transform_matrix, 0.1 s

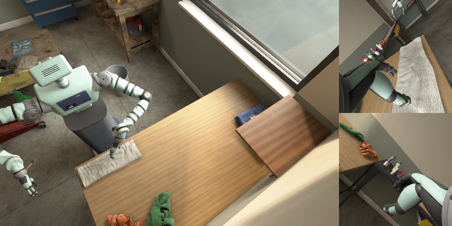R 450 -422 160, 34 -1 -94, 94 -2 34, 46, tips 12 10 105, 18 69 105, 3 69 105. L 467 65 90, 8 -12 -99, -51 85 -14, 65, tips 13 0 104, 17 -79 106, 4 -78 106. Base. Camera 963 156 1342, -39 28 -88, 54 84 3
right matrix: 0.021 0.940 0.341 0.450 1.000 -0.020 -0.007 -0.422 0.000 0.341 -0.940 0.160; gripper: 0.046; thumb: 0.012 0.010 0.105; index: 0.018 0.069 0.105; middle: 0.003 0.069 0.105
left matrix: -0.854 -0.514 0.078 0.467 -0.520 0.847 -0.115 0.065 -0.007 -0.139 -0.990 0.090; gripper: 0.065; thumb: 0.013 0.000 0.104; index: 0.017 -0.079 0.106; middle: 0.004 -0.078 0.106
base: 0.000 0.000 0.000

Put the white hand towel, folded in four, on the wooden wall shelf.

right matrix: 0.021 0.940 0.341 0.450 1.000 -0.020 -0.006 -0.422 0.001 0.341 -0.940 0.160; index: 0.018 0.068 0.105; middle: 0.003 0.069 0.106
left matrix: -0.918 -0.392 0.050 0.472 -0.395 0.914 -0.087 0.048 -0.012 -0.100 -0.995 0.083; gripper: 0.066; middle: 0.004 -0.079 0.106
